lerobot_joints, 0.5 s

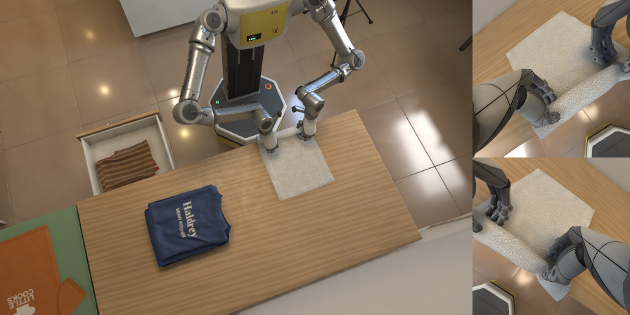R joints 61 47 -91 119 43 -65 94, 519 -85 830, -35 9 -93, 93 9 -35, 27, tips 15 29 135, 25 72 135, 6 72 135, -12 72 131. L joints 34 34 -57 117 34 -88 70, 517 78 828, -36 -9 -93, -93 8 35, 27, tips 15 -29 135, 24 -72 136, 6 -72 136, -12 -72 131. Torso joints 772. Base. Camera 1081 -469 2459, -31 11 -94, 33 94 0
{"right_j1.pos": 61.5, "right_j2.pos": 47.2, "right_j3.pos": -91.4, "right_j4.pos": 118.7, "right_j5.pos": 42.7, "right_j6.pos": -64.7, "right_j7.pos": 94.2, "right_grip.pos": 26, "right_thumb_x.pos": 15.0, "right_thumb_y.pos": 29.1, "right_thumb_z.pos": 134.6, "right_index_x.pos": 24.5, "right_index_y.pos": 72.1, "right_index_z.pos": 135.3, "right_middle_x.pos": 6.4, "right_middle_y.pos": 72.0, "right_middle_z.pos": 135.3, "right_ring_x.pos": -11.7, "right_ring_y.pos": 72.1, "right_ring_z.pos": 131.4, "left_j1.pos": 34.4, "left_j2.pos": 34.1, "left_j3.pos": -57.1, "left_j4.pos": 116.6, "left_j5.pos": 34.4, "left_j6.pos": -88.5, "left_j7.pos": 70.4, "left_grip.pos": 26, "left_thumb_x.pos": 15.0, "left_thumb_y.pos": -29.4, "left_thumb_z.pos": 134.6, "left_index_x.pos": 24.2, "left_index_y.pos": -72.1, "left_index_z.pos": 135.6, "left_middle_x.pos": 5.8, "left_middle_y.pos": -72.4, "left_middle_z.pos": 135.7, "left_ring_x.pos": -11.6, "left_ring_y.pos": -72.3, "left_ring_z.pos": 131.5, "t1.pos": 772.2, "forward.pos": 0.0, "left.pos": 0.0, "turn_left.pos": 0.0}

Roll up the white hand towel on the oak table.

{"right_j1.pos": 57.5, "right_j2.pos": 48.5, "right_j3.pos": -92.0, "right_j4.pos": 124.9, "right_j5.pos": 24.2, "right_j6.pos": -70.3, "right_j7.pos": 101.0, "right_grip.pos": 28, "right_thumb_x.pos": 14.4, "right_thumb_y.pos": 26.6, "right_thumb_z.pos": 134.2, "right_index_x.pos": 24.5, "right_index_y.pos": 74.3, "right_index_z.pos": 135.3, "right_middle_x.pos": 6.4, "right_middle_y.pos": 74.5, "right_middle_z.pos": 135.3, "right_ring_x.pos": -11.7, "right_ring_y.pos": 75.1, "right_ring_z.pos": 131.4, "left_j1.pos": 31.3, "left_j2.pos": 35.3, "left_j3.pos": -60.3, "left_j4.pos": 122.9, "left_j5.pos": 18.9, "left_j6.pos": -87.3, "left_j7.pos": 73.4, "left_grip.pos": 28, "left_thumb_x.pos": 14.5, "left_thumb_y.pos": -26.9, "left_thumb_z.pos": 134.6, "left_index_x.pos": 24.9, "left_index_y.pos": -74.1, "left_index_z.pos": 135.6, "left_middle_x.pos": 7.0, "left_middle_y.pos": -74.4, "left_middle_z.pos": 135.8, "left_ring_x.pos": -11.6, "left_ring_y.pos": -74.5, "left_ring_z.pos": 131.5, "t1.pos": 772.1, "forward.pos": 0.1, "left.pos": -0.1, "turn_left.pos": 0.0}
